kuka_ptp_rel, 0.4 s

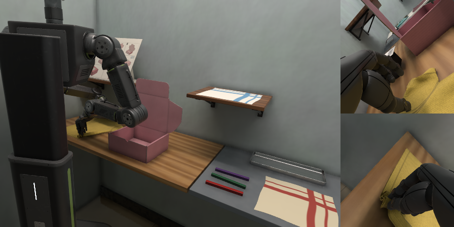R joints -3 28 -58 118 15 -55 -5, 241 15 32, 0 0 -100, 40 91 0, 0, tips 13 34 105, 18 44 106, 3 41 106, -11 38 102, -23 40 92. L joints 45 6 -67 51 109 -65 -95, 439 -92 73, -16 -36 -92, 36 85 -39, 40, tips 8 -13 106, 23 -66 105, 2 -66 105, -10 -63 103, -24 -67 92. Torso joints 849. Base. Camera -842 -570 528, 95 8 -29, 10 -99 7

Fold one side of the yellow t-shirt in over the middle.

L: PTP_REL {A1 0.74, A2 -3.04, A3 -5.17, A4 2.01, A5 -7.49, A6 5.97, A7 9.06}
L: GRIP(43.0)
L: SET_thumb({thumb_x 3.1, thumb_y 0.0, thumb_z -1.3})
L: SET_index({index_x -3.8, index_y -0.6, index_z -0.1})
L: SET_ring({ring_x -0.3, ring_y -2.4, ring_z -0.1})
L: SET_little({little_x 0.1, little_y -1.6, little_z -0.5})
